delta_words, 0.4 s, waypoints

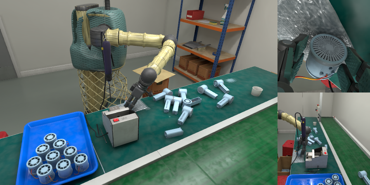R -37 629 899, -44 89 12, -30 -3 -95, 60. Camera 672, 1 52 85, 100 -2 0

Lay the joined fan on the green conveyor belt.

R left 2 up 4 tipnear 4 tipright 16
